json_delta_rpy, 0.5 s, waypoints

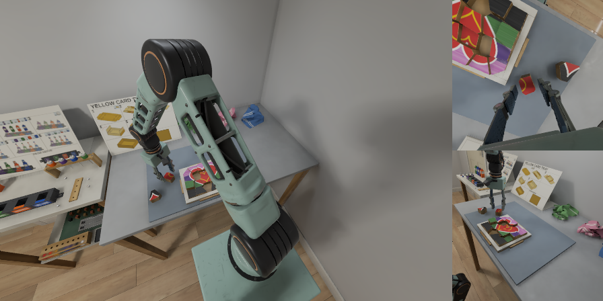R 483 205 69, -1 0 -100, -61 79 0, 54. Base. Camera -9 103 705, 60 -27 -75, -41 -91 0

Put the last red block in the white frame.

{"arm": {"position": {"x": 2.9, "y": 0.7, "z": -18.4}, "rotation": {"roll": 0.1, "pitch": -0.4, "yaw": 0.8}}}
